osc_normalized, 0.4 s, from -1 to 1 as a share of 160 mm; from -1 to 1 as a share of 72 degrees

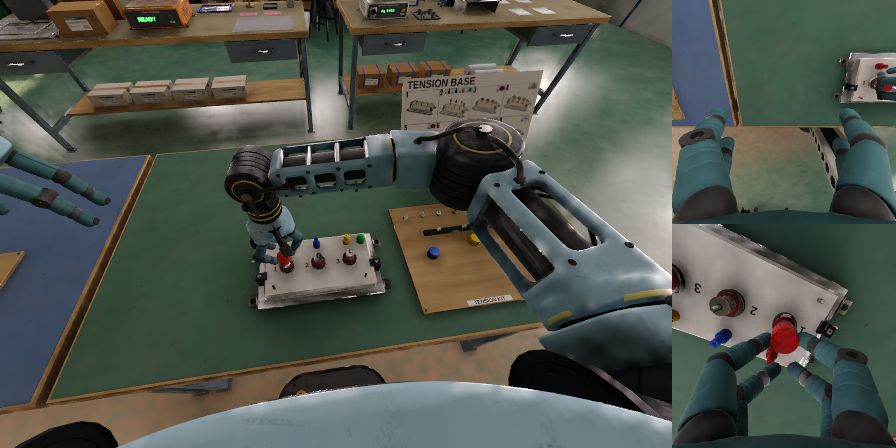R 407 81 95, -1 0 -100, -40 91 0, 22, tips 18 -18 131, 19 20 131, -19 11 129, -19 -11 129. L 378 362 310, 0 0 -100, 0 -100 0, 112, tips 19 66 131, 19 -66 131, -19 -66 131, -19 66 131. Base. Camera 125 -7 569, 57 -8 -81, -13 -99 0

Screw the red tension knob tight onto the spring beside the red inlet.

[-0.006, 0.008, -0.001, -0.002, 0.000, 0.056, 0.52, -0.001, -0.057, 0.007, 0.000, 0.082, 0.018, 0.000, 0.035, 0.008, 0.000, -0.035, 0.008, 0.000, 0.000, 0.000, 0.000, 0.000, 0.000, -1.00, 0.000, 0.000, 0.000, 0.000, 0.000, 0.000, 0.000, 0.000, 0.000, 0.000, 0.000, 0.000, 0.000, 0.000, 0.000]
